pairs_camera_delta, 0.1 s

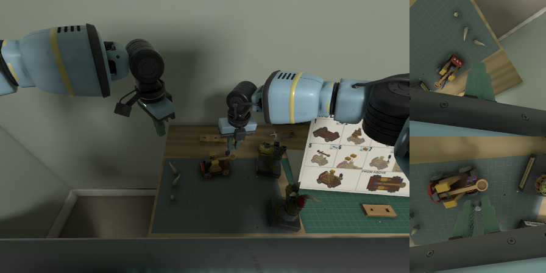R 101 34 652, -1 68 73, 99 -11 12, 14. L -129 -16 533, -1 68 73, -66 -55 51, 0. Base. Camera 644, 0 -68 -73

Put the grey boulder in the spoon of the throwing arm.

R: position x=+7 y=+4 z=+18 rotation rx=+0.1 ry=-1.1 rz=-1.8 grip=-3 | L: position x=+0 y=+0 z=+0 grip=+1 | base forward=+0 left=+0 turn_left=+0.0
